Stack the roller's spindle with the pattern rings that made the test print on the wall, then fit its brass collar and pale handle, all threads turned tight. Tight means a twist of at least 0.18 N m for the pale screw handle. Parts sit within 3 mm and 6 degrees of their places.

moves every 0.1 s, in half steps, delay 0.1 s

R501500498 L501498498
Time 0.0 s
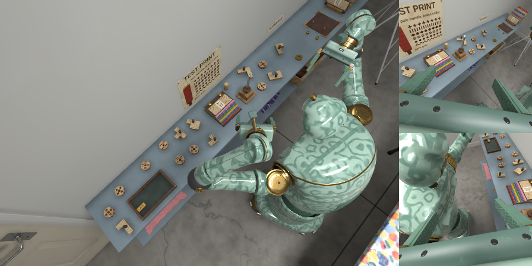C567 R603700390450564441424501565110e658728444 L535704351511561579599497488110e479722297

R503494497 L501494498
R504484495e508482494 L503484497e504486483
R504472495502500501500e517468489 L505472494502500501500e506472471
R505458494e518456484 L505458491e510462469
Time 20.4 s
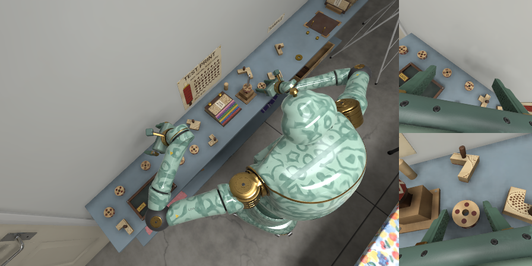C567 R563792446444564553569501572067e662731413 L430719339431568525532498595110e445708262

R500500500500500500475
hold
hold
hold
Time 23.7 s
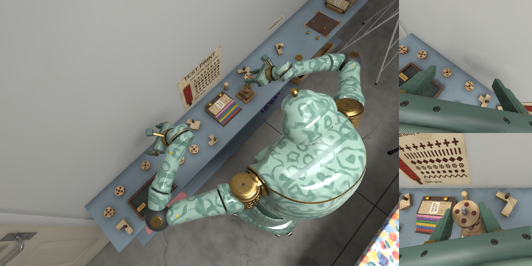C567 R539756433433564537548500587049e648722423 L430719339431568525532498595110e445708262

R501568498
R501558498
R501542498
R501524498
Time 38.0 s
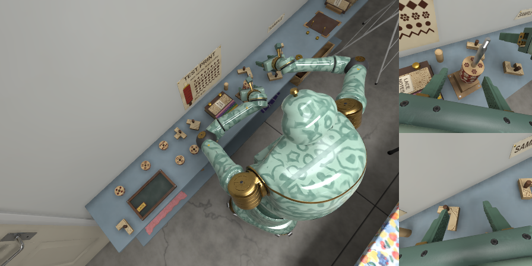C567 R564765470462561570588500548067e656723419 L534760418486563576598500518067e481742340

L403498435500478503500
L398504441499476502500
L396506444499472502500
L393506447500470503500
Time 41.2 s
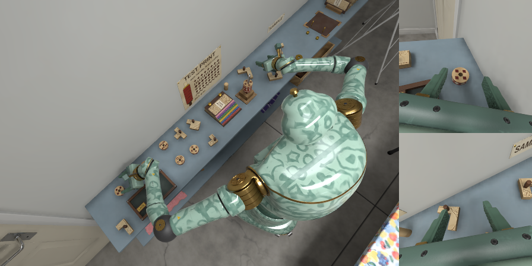C567 R564765470462561570588500548067e656723419 L375775300420554474468499595067e450721254

L491522498
L500506500
hold
hold
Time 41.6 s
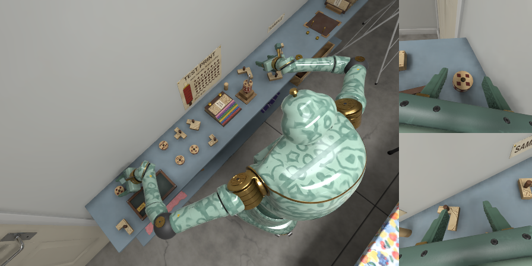C567 R564765470462561570588500548067e656723419 L373779299420553474468499595067e450722255

L494516498
L487532497
L485540496
L485540496
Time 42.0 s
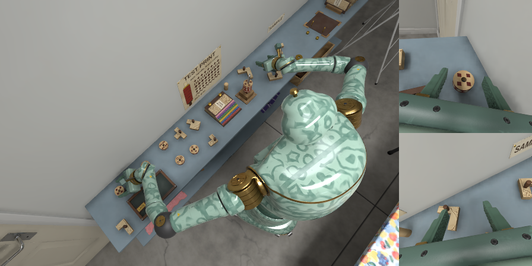C567 R564765470462561570588500548067e656723419 L371784298420554474468499595067e450725257

L485534496
L488528495
L494516498
hold
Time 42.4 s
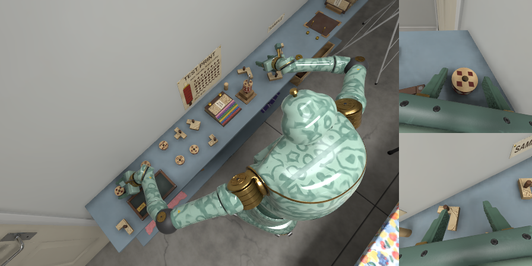C567 R564765470462561570588500548067e656723419 L368791297420554474468500595067e450729260

hold
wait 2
L501498498503500500475
hold
L501500498500500500500
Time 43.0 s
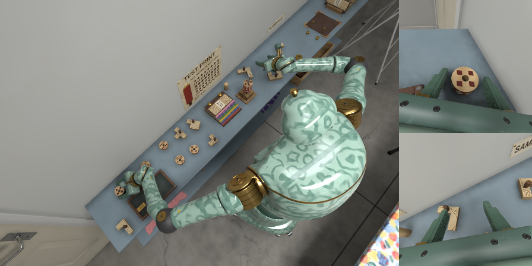C567 R564765470462561570588500548067e656723419 L368791297420554474469498595053e450728259

L500500500
L504490501
L513474506
L530458517499504502500
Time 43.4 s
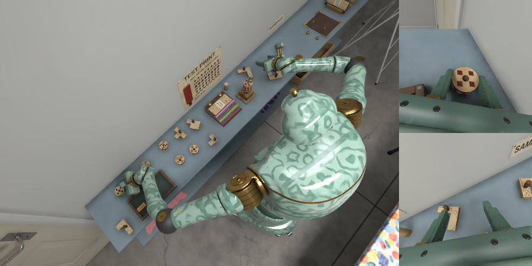C567 R563765470462561570588500548067e656723419 L369789298420554474468499595048e450727258

L553450534500508500500
L568450549500514500500
L578456560500518500500
L581464565500518500500
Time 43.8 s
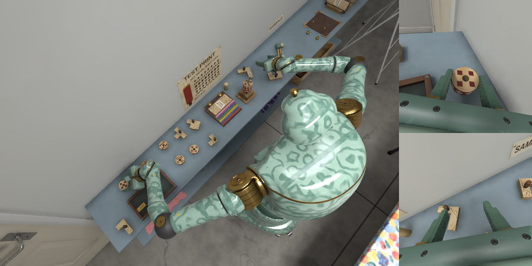C567 R564765470462561570588500548067e656723419 L381779306418554481477499597048e450722254

L581470568500520500500
L583472572500524500500
L584474571500524500500
L584474571500526500500
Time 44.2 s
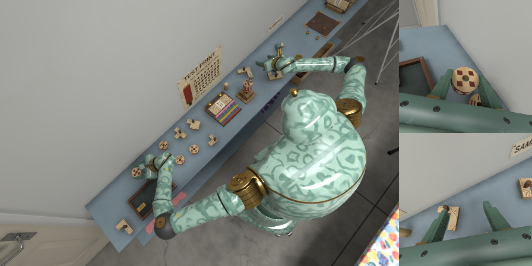C567 R564765470462561570588500548067e656723419 L399773321416554494493499600048e450724256

L585474573500526500500
L585474573500528500500e496520530
L585476573500528500500e495522535
L584476571500530500500
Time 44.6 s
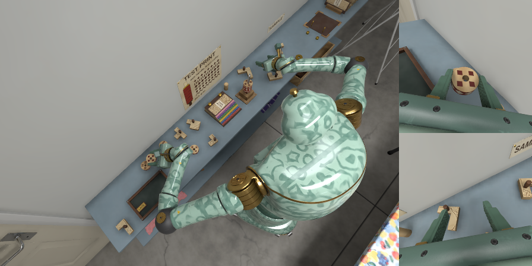C567 R564765470462561570588500548067e656723419 L418767337416554511513499599048e449728262

L586474572500530500500
L586474572500530500500
L586474572502532501500
L586476572502532501500
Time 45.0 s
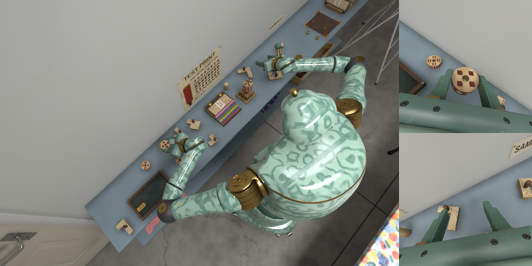C567 R564765470462561570588500548067e656724419 L437762353421554530535500594048e449736273

L587476570500532500500
L587474570500532500500e508520569
L587474570500532500500
L587474570501532498500
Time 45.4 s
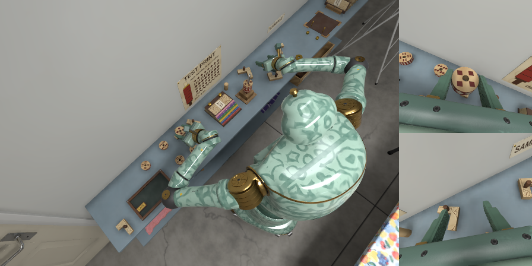C567 R564765470462561570588500548067e656724419 L458756371432553550559500581048e451741289

L587474570501532498500
L588474569500532500500
L588474569500532500500
L588474569501530498500
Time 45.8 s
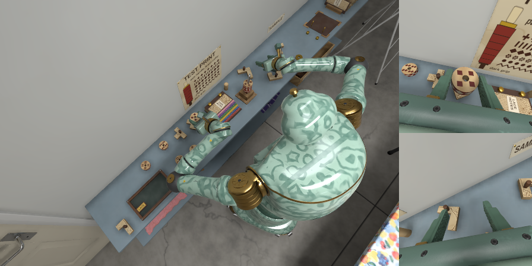C567 R564765470462561570588500548067e656724419 L478751386445554564576500565048e456743306

L590474567501530498500
L590474567500530500500
L590474567500530500500
L590476567501528498500
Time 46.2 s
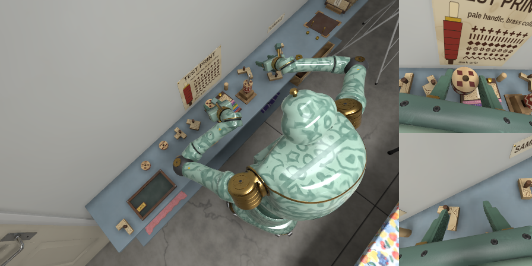C567 R564765470462561570588500548067e656724419 L495746400459554573587500549048e463741322

L588474566501526498500
L588474566501526498500
L588474566501524498500
L588474566502522501500
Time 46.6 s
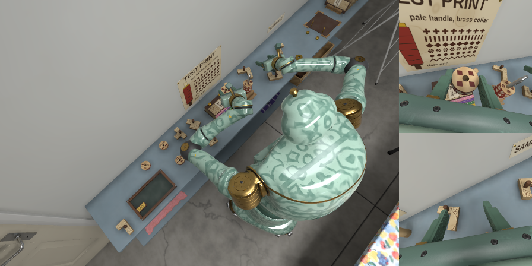C567 R564765470462561570588500548067e656724419 L514740415474554580595500531048e473735337

L588476566500522500500
L585482563501520498500
L582486561501518498500
L565498550501514498500
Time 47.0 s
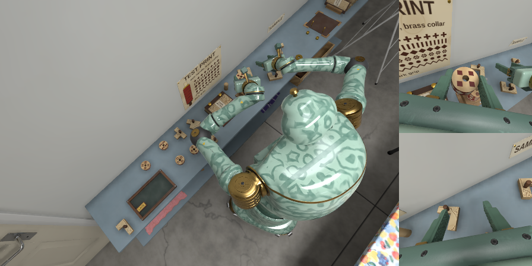C567 R564765470462561570588500548067e656724419 L534736429486554583599500516048e485729348

L538512529
L515516513
L503510503
hold
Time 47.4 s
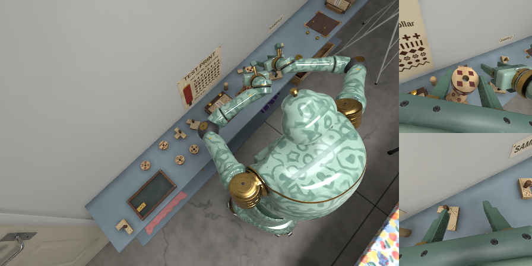C567 R564765470462561570588500548067e656724419 L541738435491554584599500511048e489729350

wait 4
L498498499
hold
hold
hold
L501510498
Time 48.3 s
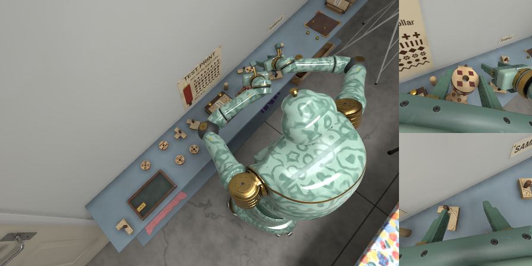C567 R564765470462561570588500548067e656724419 L541738435491554584599500511048e489729350

L501522498
L500530500
L500534500
L501546498
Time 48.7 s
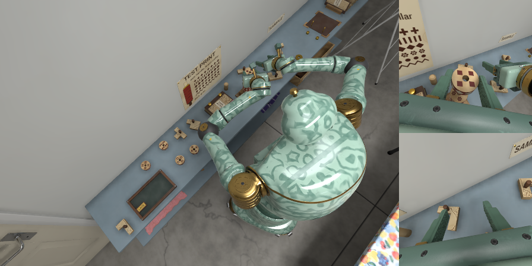C567 R564765470462561570588500548067e656724419 L541743435491554584599500511048e489732349

L501558498
L501558498
L498552499500502500500
L500538497
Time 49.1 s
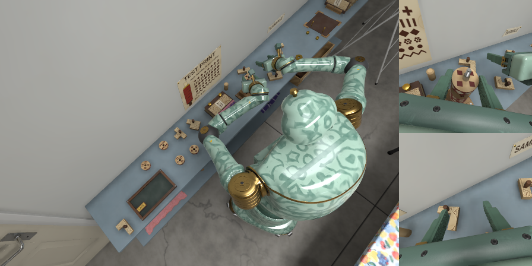C567 R564765470462561570588500548067e656724419 L541756435491554584599500511048e489737347

L501522498
L501510498
hold
hold
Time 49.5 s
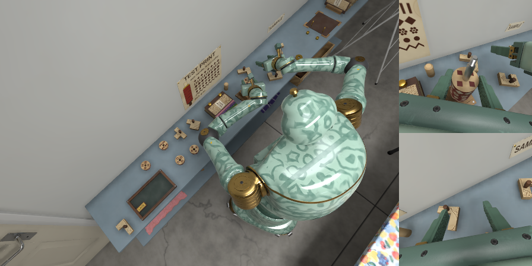C567 R564765470462561570588500548067e656723419 L541760435491554584599500510048e489738346

L500500500500500500518
hold
hold
hold
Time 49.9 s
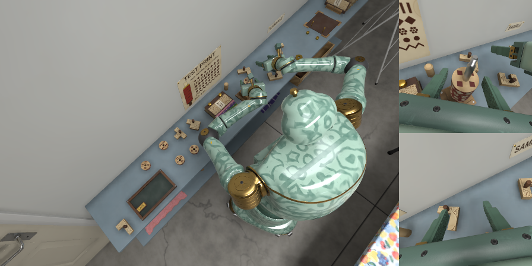C567 R564765470462561570588500548067e656724419 L541760435491554584599500510066e489738346

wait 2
L501492480
L501484459
L486480436500496500500
L463480422500490500500
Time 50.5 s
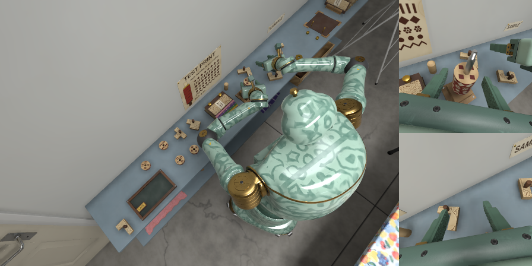C567 R564765470462561570588500548067e656723419 L540758427491554584599500511066e485740343

L438488422498486499500
L416496429498482499500
L402502439498478499500
L397506448498476499500
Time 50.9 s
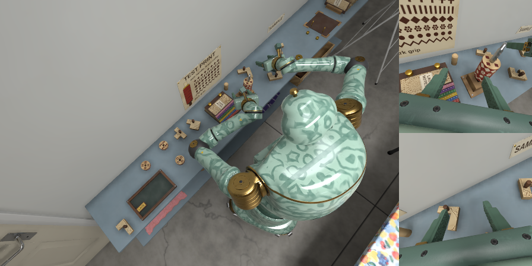C567 R564765470462561569588500548067e656723419 L524756412481554582597498524066e474745332

L395510451497474500500
L392510454497472500500
L394512453498472499500
L395512448498470499500
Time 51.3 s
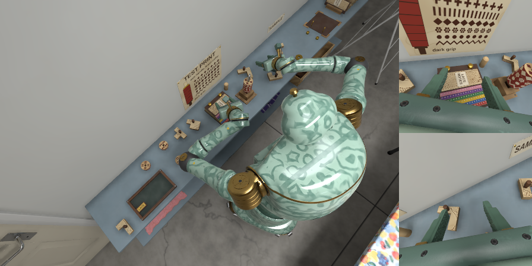C567 R564765470462561569588500548067e656723419 L501759401466556576591498542066e464746318

L397512445497470497500
L398512444497470497500
L401512438496468499500
L405512433497468497500
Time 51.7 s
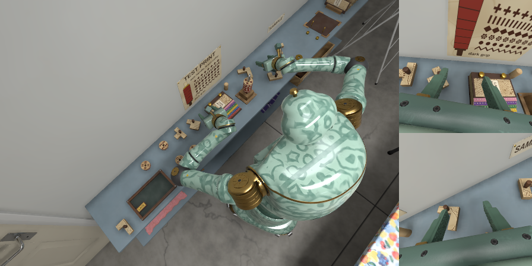C567 R564765470462561569588500548067e656723419 L479761389452558565579497561066e456745302

L409512431498468499500
L413514427498468499500
L412512424496468499500
L412510424496470499500
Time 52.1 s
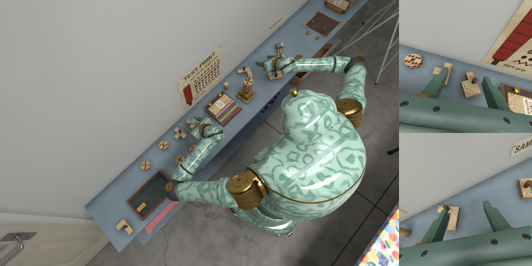C567 R564765470462561570588500548067e656723419 L457764371437560549560497580066e452742286

L414512425497470497500
L414512425498470499500
L414510425498472499500
L415510424497474497500
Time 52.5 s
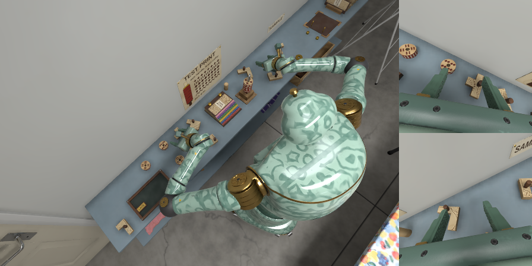C567 R564765470462561569588500548067e656723419 L440767356430562536544497590066e449734271

L417510425497474497500
L417512428498476499500
L416516429497478500500
L417520431497480500500
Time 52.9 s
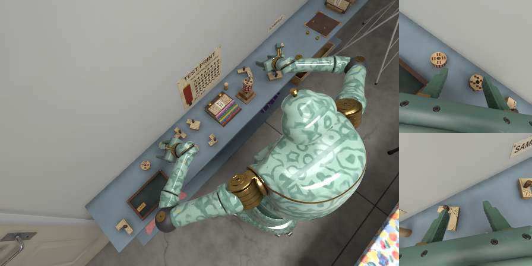C567 R564765470462561570588500548067e656723419 L421770340425563522527499596066e449725258

L422530437498482499500
L427536450498486499500
L451538472498492499500
L475532492
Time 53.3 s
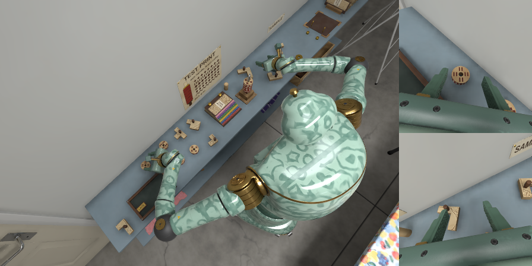C567 R564765470462561570588500548067e656723419 L406777330424564513517499599066e450722253

L493518499
L500506500
hold
hold
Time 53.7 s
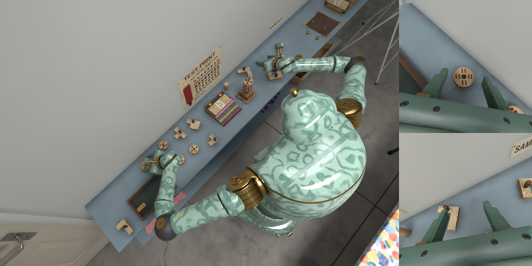C567 R564765470462561570588500548067e656723419 L405780330424564513517499599066e450723254

L500498500
hold
hold
L502498501
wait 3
L493514499
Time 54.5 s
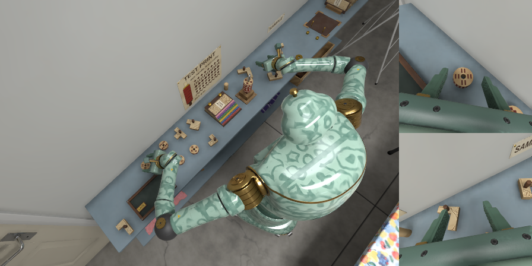C567 R564765470462561570588500548067e656724419 L405779330424564513517499599066e450723254

L484530500
L480540502
L482542503e498514514
L486534501
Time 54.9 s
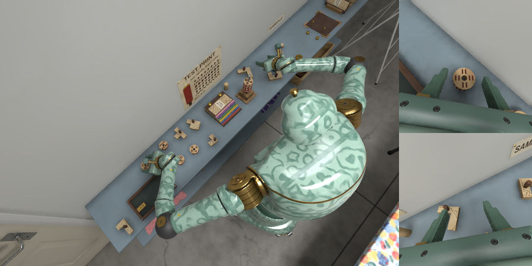C567 R564765470462561570588500548067e656723419 L401786330424564513517500599066e450726257

L487524503
L494514500
L498504499
hold
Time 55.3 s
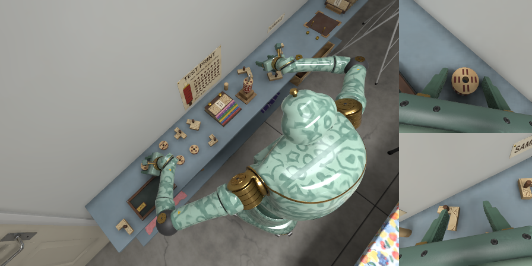C567 R564765470462561570588500548067e656723419 L399791331424564513517500599066e450728258

hold
L500498500500500500476
hold
hold
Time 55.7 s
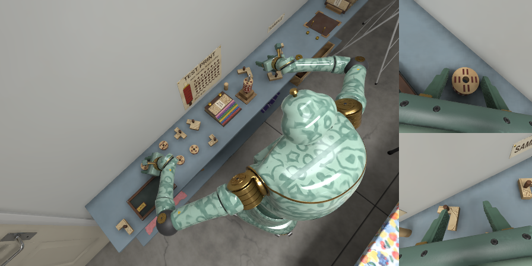C567 R564765470462561570588500548067e656723419 L399791331424564513517500599048e450728258

L503500500
L503496500
L510482498500500500494
L520466501
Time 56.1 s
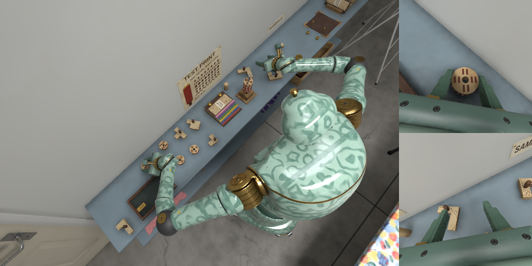C567 R563765470462561570588500548067e656723419 L400790331424564513517499599048e450727257

L541452516500506500500
L561446533500510500500
L574450546500514500500
L580456557500516500500
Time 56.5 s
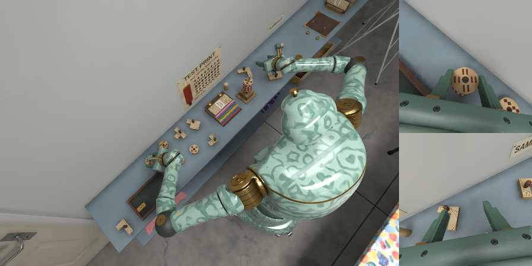C567 R564765470462561570588500548067e656723419 L415778339426564520525500597048e450725257

L584462562500518500500
L582466564500520500500
L584468565500522500500
L583470567502524501500
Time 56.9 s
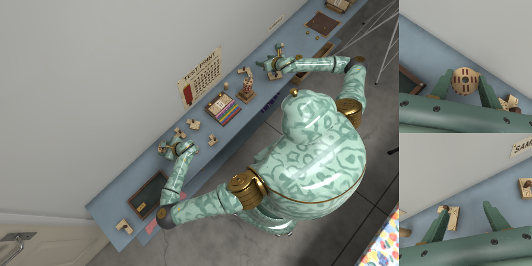C567 R564765470462561570588500548067e656724419 L431772351429564529538500592048e449732266

L583470567502524501500
L584470565500524500500e501524564
L585468566500526500500
L585470566500528500500
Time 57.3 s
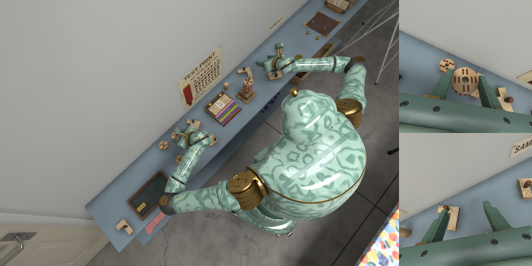C567 R564765470462561570588500548067e656723419 L449765366435564542555500584048e450738280

L585470566501528498500
L584470565501528498500
L584470565500528500500
L587470565500528500500
